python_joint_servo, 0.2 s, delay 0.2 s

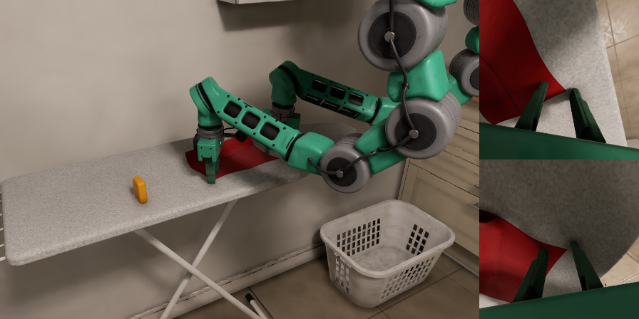R joints -38 2 27 79 133 130 45, 401 74 885, 7 5 -100, -81 -59 -9, 40. L joints 10 -23 55 74 51 -129 74, 434 294 885, 6 -7 -100, -60 80 -9, 40. Torso joints 347. Base. Camera -310 908 1453, 64 -61 -47, -69 -72 0
right.servo_j([-0.659, 0.029, 0.478, 1.382, 2.324, 2.261, 0.785])
right.gripper.move(0.040)
left.servo_j([0.177, -0.404, 0.958, 1.285, 0.891, -2.249, 1.293])
left.gripper.move(0.040)
torso.move(0.347)
base.move(0.000, 0.000, 0.000)

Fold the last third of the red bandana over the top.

right.servo_j([-0.656, 0.074, 0.456, 1.340, 2.346, 2.226, 0.804])
left.servo_j([0.162, -0.391, 0.945, 1.274, 0.874, -2.226, 1.292])
